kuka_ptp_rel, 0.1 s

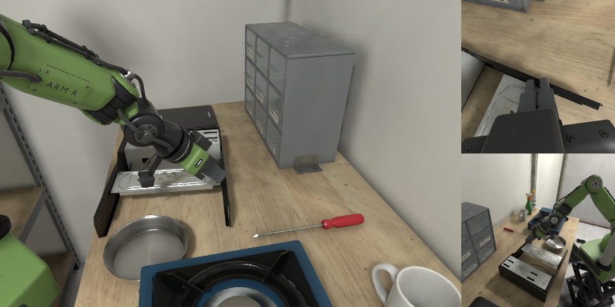R joints -45 43 36 106 20 -5 -13, 230 509 942, 22 61 -76, 94 -33 0, 7. Torso joints 193. Camera 563 84 1335, -48 69 -54, 83 56 -2

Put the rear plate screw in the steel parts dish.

PTP_REL {A1 -0.08, A2 -0.11, A3 0.03, A4 -0.16, A5 0.06, A6 0.24, A7 0.04}
GRIP(0.3)
